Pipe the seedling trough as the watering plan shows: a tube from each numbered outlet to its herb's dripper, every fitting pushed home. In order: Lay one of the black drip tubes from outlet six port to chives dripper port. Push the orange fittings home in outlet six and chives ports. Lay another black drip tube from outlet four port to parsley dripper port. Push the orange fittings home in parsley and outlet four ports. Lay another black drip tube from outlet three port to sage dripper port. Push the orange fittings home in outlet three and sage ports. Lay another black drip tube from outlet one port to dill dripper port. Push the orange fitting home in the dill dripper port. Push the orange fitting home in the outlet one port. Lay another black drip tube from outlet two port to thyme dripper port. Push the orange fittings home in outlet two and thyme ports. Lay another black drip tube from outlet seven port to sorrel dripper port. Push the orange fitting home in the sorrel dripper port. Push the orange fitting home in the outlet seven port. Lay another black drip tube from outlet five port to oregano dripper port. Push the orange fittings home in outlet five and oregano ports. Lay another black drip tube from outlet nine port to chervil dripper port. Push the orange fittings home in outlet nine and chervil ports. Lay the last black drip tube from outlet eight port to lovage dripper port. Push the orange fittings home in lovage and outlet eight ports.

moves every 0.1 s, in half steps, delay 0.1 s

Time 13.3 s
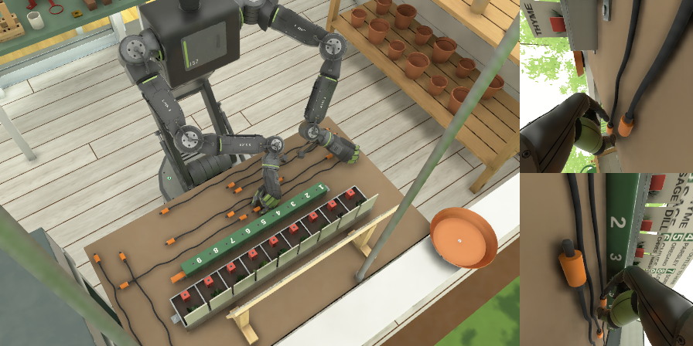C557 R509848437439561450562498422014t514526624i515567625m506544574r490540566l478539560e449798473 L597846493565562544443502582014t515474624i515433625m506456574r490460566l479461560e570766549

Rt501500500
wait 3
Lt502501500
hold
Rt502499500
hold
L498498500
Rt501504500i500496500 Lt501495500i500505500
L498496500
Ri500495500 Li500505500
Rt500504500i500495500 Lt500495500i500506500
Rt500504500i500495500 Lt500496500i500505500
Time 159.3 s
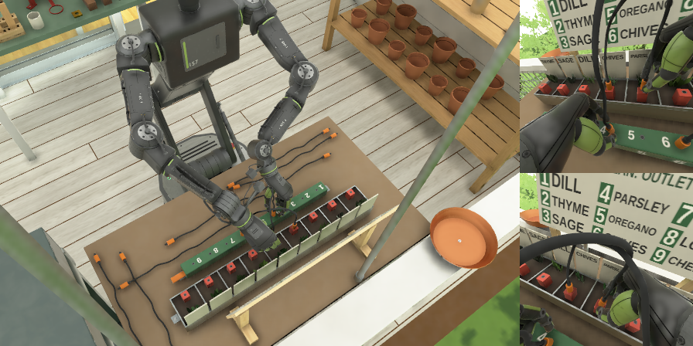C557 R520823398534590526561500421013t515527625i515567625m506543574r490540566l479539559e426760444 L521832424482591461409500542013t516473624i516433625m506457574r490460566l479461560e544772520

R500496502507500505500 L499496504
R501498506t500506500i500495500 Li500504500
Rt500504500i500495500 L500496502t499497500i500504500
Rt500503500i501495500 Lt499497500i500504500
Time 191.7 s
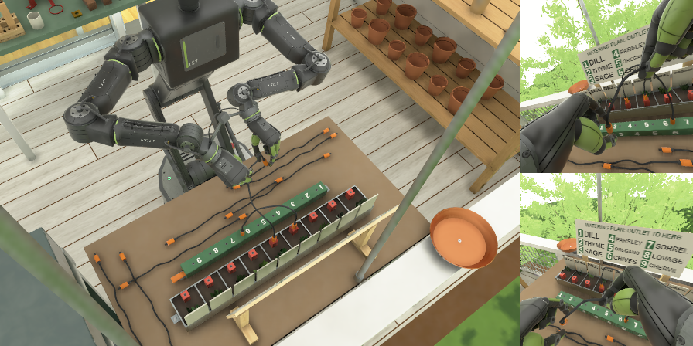C557 R501780430546582534560499420000t508549623i519541622m506546563r490543556l478542551e388741445 L511796451503592462419524553014t515474625i516432626m506456574r490459566l479461560e553768526

L507494503
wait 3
L501498504
hold
hold
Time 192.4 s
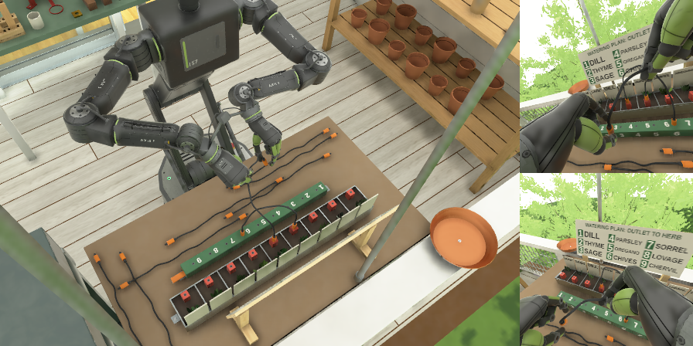C557 R501780430546582534560500420000t508549623i519541622m506546563r490543556l478542551e388741445 L512795451503592462419524553014t515474625i516432626m506456574r490459566l479461560e554768527

hold
Lt500494500i500505500
Ri507470477
Lt500494500i500506500
Lt500494500i500506500
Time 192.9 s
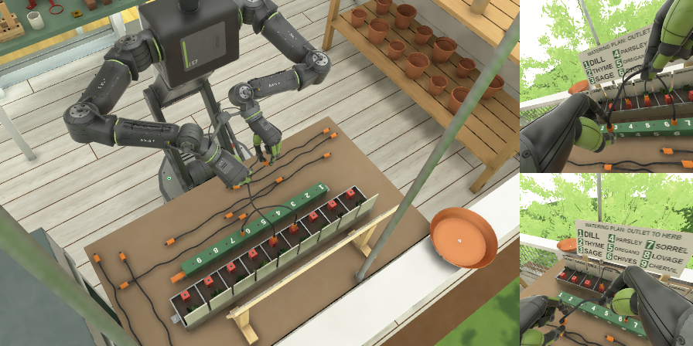C557 R501780430546582534560499420000t508549623i519541622m506546563r490543556l478542551e388741445 L512795451503592462419524553007t515469625i516436626m506456574r490459566l479461560e554768527

Lt500495500i500506500
Lt500494500i501506500
Lt500491497i501509497
Lt502476490i504523490m500500497r500500498l500499498
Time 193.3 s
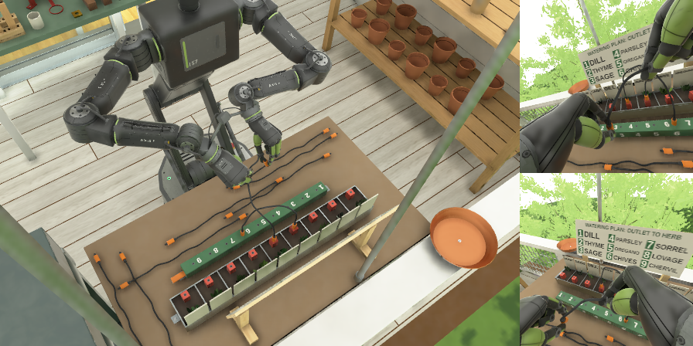C557 R501780430546582534560500420000t508549623i519541622m506546563r490543556l478542551e388741445 L512795451503592462419524553002t515465625i516441626m506456574r490459566l479461560e554768527

Lt505463480i508536479r500500497l501500497
Lt505461477i508538476m500500497l501499497
Lt506460478i508539476m500500497r500500497l501499497
Lt506461478m500500497r500500497
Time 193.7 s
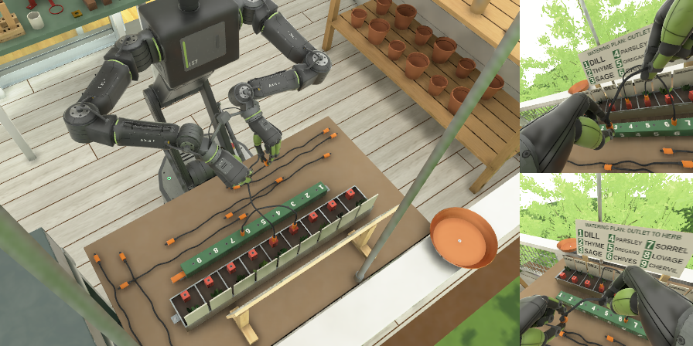C557 R501780430546582534560499420000t508549623i519541622m506546563r490543556l478542551e388741445 L512795451503592462419524553000t515463624i516442625m506456571r490459563l479460556e554768527

Lm500500497l500500498
Lm500500497r500500497l500500498
hold
Lm500500497r500499497l500499498
hold
Lm500500497r500499498l500499498
hold
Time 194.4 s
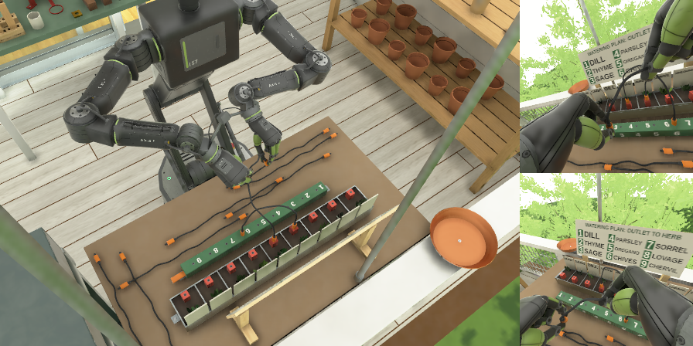C557 R501780430546582534560500420000t508549623i519541622m506546563r490543556l478542551e388741445 L512795451503592462419524553000t515463624i516442626m506456565r490458557l478459552e554768527

Rt511532482i506474481m500499501r500500501 L502498502
Rt509512494i502493495m500500502r500500503l500499501 L504500499500498502500m500499498r499499499
Rt507487501i497517503m500499505r500498508l500499504 L504502497
Rt507478502i497526504m500499507r500499506l501498505 L503502495501498504500
Rt508473503i496530504 L503502495499498504500
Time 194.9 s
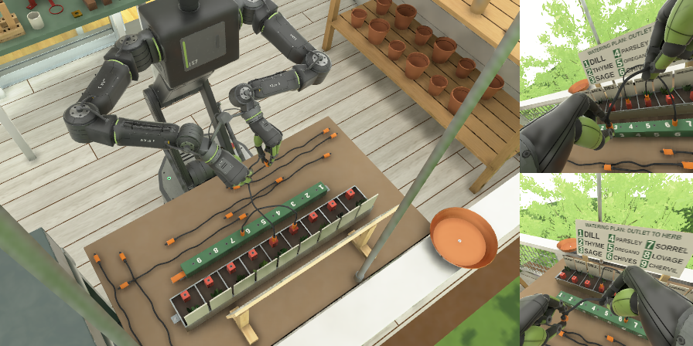C557 R501780430546582534560499420000t508549621i518542621m506545565r490542559l478541552e388741445 L513796451502592462418523552000t515463624i516442626m506455563r490458556l478459551e554768527

Rt508478503i497525504m500500504r500500502 L503502495499498504500
Rt502494501i499506501r500500502l500500502 L503502495
Rm500500502 L503500495501498504500
Ri500497500r500500502l500500502 L504502497
